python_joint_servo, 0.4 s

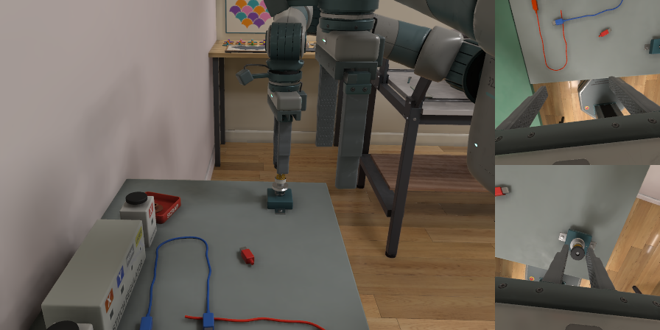R joints 106 32 -99 114 -78 84 -104, 528 -112 96, 0 0 -100, 8 -100 0, 37. L joints 118 46 -89 113 -63 101 -109, 495 223 253, 0 0 -100, 0 -100 0, 128. Torso joints 566. Camera 631 774 483, -3 -91 -40, -100 3 1
right.servo_j([1.856, 0.556, -1.726, 1.995, -1.356, 1.471, -1.808])
right.gripper.move(0.037)
left.servo_j([2.059, 0.795, -1.546, 1.979, -1.104, 1.768, -1.906])
left.gripper.move(0.128)
torso.move(0.566)

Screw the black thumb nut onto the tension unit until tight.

right.servo_j([1.798, 0.563, -1.648, 1.992, -1.380, 1.532, -2.797])
left.servo_j([2.059, 0.794, -1.546, 1.979, -1.103, 1.769, -1.906])
